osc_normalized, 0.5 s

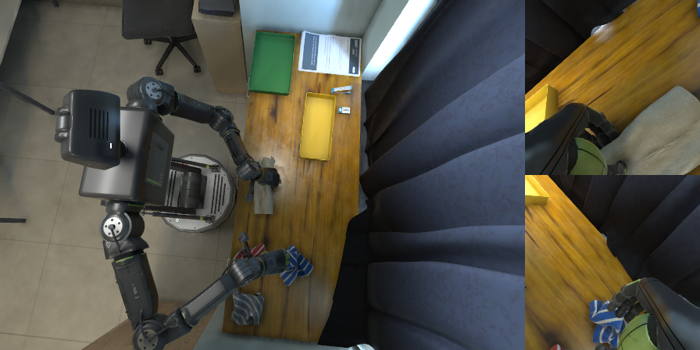R 510 -286 900, -1 0 -100, 97 25 -1, 46, tips 15 16 124, 21 77 125, 4 77 125, -13 78 122, -28 79 109. L 471 0 775, -13 0 -99, -99 -1 13, 28, tips 15 -27 124, 21 -70 126, 4 -70 125, -13 -66 121, -27 -66 109. Base. Camera 467 -190 1922, -2 20 -98, 100 8 0

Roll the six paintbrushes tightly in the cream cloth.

[0.000, 0.000, 0.000, 0.000, 0.000, 0.000, 0.04, 0.000, 0.000, 0.000, 0.000, 0.000, 0.000, 0.000, 0.000, 0.000, 0.000, 0.000, 0.000, 0.000, 0.000, 0.000, 0.090, -0.005, 0.006, 0.000, 0.000, 0.000, 0.74, 0.003, -0.007, -0.003, 0.000, 0.000, 0.000, 0.000, 0.006, 0.001, 0.000, 0.000, 0.000, 0.000, 0.000, 0.000, 0.000, 0.000, 0.000]
